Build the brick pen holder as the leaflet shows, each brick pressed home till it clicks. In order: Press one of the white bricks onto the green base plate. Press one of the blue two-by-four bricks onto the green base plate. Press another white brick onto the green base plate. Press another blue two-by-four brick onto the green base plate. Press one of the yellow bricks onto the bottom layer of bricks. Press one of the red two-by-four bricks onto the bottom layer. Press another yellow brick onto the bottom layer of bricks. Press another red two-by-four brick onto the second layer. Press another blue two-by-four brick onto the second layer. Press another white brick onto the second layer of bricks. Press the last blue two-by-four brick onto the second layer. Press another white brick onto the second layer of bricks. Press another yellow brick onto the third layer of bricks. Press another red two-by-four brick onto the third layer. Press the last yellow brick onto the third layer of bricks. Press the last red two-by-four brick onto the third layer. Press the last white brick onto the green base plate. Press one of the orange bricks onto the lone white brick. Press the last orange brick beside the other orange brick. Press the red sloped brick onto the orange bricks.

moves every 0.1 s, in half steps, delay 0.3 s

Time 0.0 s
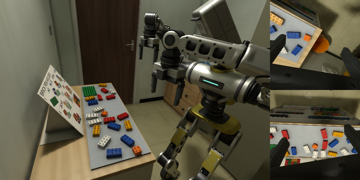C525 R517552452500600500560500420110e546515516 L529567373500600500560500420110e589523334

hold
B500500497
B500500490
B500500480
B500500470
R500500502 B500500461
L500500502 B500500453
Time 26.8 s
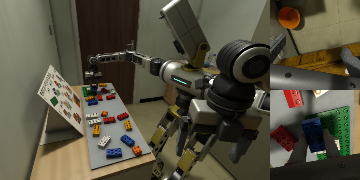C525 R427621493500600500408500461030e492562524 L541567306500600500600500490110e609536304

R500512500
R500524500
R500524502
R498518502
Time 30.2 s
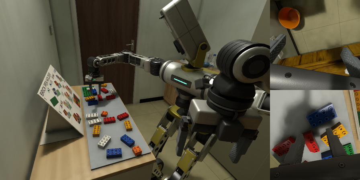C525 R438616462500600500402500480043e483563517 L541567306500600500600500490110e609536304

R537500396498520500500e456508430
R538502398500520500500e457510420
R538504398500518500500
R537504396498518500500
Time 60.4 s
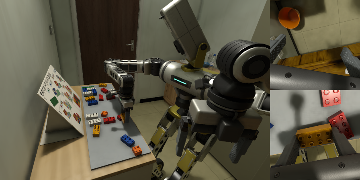C525 R489621411500600499461501592062e462569478 L541567306500600500600500490110e609536304

R437492571500464502500
R437492573502462500500
R437494573502462500500
R435494573500464502500
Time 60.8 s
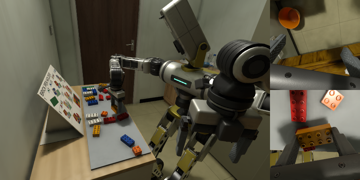C525 R475618427500600499437501578062e470566499 L541567306500600500600500490110e609536304

R435494573500464502500
R435494571500462500500
R437496571500462500500
R437498573500464502500
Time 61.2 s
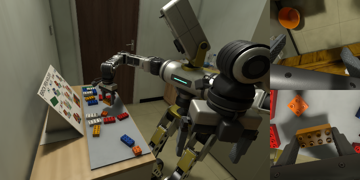C525 R461617443500600500418500558062e479563513 L541568306500600500600500490110e609535304

R435498573500464502500
R435498571502462500500
R437498571502462500500
R437500573500462502500
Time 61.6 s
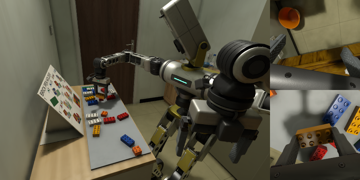C525 R447616459500600499406500533062e486562520 L541567306500600500600500490110e609535304

R435500573500464502500
R435502573500464502500
R437504571500462500500
R439506567502462500500
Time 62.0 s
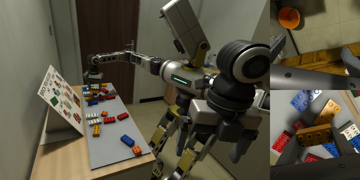C525 R432615475500600500400500505062e488561521 L541567306500600500600500490110e609535304

R444510562502464502500
R457514549500470502500
R469516533500476502500
R484514516
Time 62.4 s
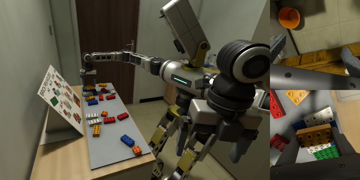C525 R418616491501600500402501478062e485562519 L541567306500600500600500490110e609535304

R494512503502496500500
R500508498
hold
hold
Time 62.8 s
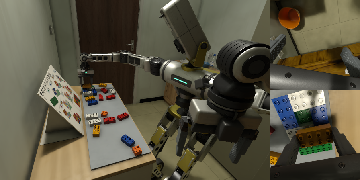C525 R412619499500600500408500462062e482563516 L541567306500600500600500490110e609535304

R500500500
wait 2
R500504498
R500508498
R500508500
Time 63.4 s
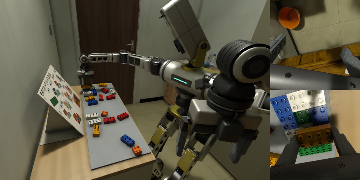C525 R411620499500600500408500461062e482564515 L541567306500600500600500490110e609535304

R502508500
R502512500
R500518500
R500528502
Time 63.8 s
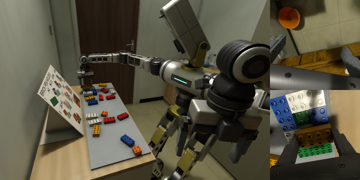C525 R411622499500600500408500461062e482564515 L541567306500600500600500490110e609535304

R500534502
R500526502
R500514500
R500512500
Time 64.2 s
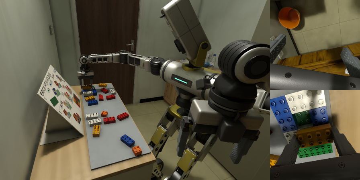C525 R411622499500600501408500461062e481564515 L542568306500600500600500490110e609535304

hold
hold
hold
R500504500
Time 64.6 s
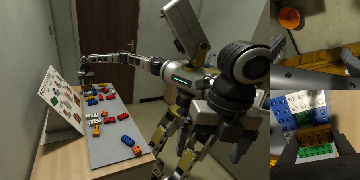C525 R411622499500600501408500461062e481564515 L541568306500600500600500490110e609536304

R500498500
R500496502
R500498502
R500502500
R500506500
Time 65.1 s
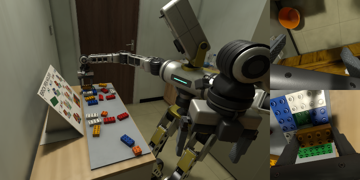C525 R411622499500600500408500461062e482564515 L541567306500600500600500490110e609535304

R500512500
R500518500
R500526500
R500532500
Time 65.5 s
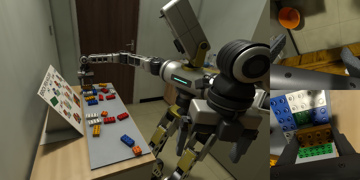C525 R411622499500600500408500461062e482564515 L541567306500600500600500490110e609535304

R500520500
R500506500
R500504500
hold
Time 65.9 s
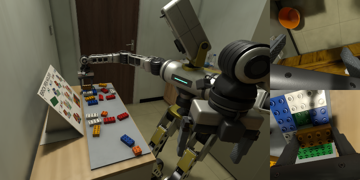C525 R411623499499600500408499461062e482564515 L542568306500600500600500490110e609535304

hold
R500504500500498500510
hold
hold
hold
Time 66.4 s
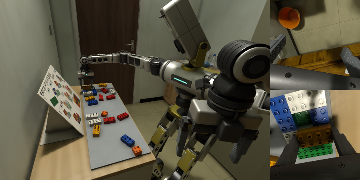C525 R411623499500600500408500461062e482564515 L541567306500600500600500490110e609535304

R500492500
R500476500
R506462501500498500500
R520454502500492500500
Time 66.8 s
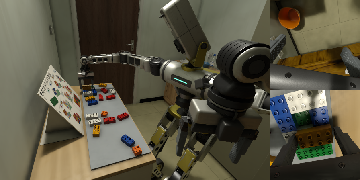C525 R411623499500600500408500460072e482564516 L541567306500600500600500490110e609535304

R539466506500486500500
R561490510500480500500
R575508510500476498471
R579516510500476498500
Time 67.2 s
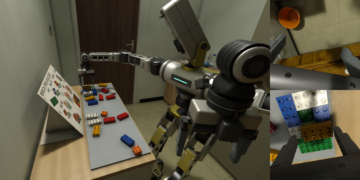C525 R412617499500600500409500459072e484563517 L541567306500600500600500490110e609535304

R577520510500478500500
R577524510498478500500e564484534
R567524507498478498500
R549526505500482498500
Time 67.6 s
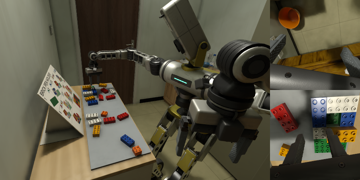C525 R426616501500600500416500445043e496558527 L541567306500600500600500490110e609535304

R529520505500488498500
R510508503
R502502500
hold
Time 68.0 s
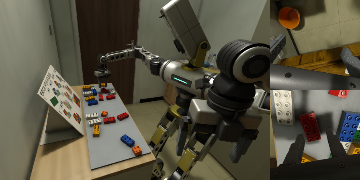C525 R443622503500600500428500431043e508555533 L541567306500600500600500490110e609535304

hold
R500520500
R500538500
R498534500
R498520500
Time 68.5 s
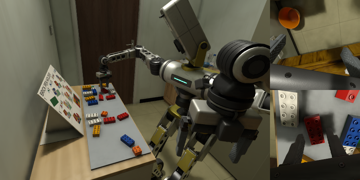C525 R444623503500600500429500429043e509554533 L541567306500600500600500490110e609535304

R500508500
hold
hold
R500500500500500500460
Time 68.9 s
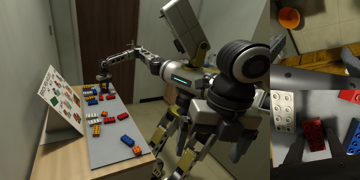C525 R444629503500600500429500429043e507555532 L541567306500600500600500490110e609535304

R500500500500500500460
R500500500500500500462
hold
R500498500500502500500
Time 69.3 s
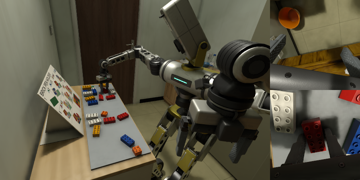C525 R444630503500600500429500429031e507555532 L541567306500600500600500490110e609535304

R498484498500506500500
R494470497500510500500
R479458488500514500500
R459454478500518500500
R447458469500518500500
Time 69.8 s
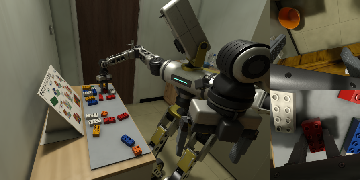C525 R444628503500600500428500431030e508555532 L541567306500600500600500490110e609535304

R438464466500518500500
R434470465500520500500
R432478463500520500500
R430484463502518502500
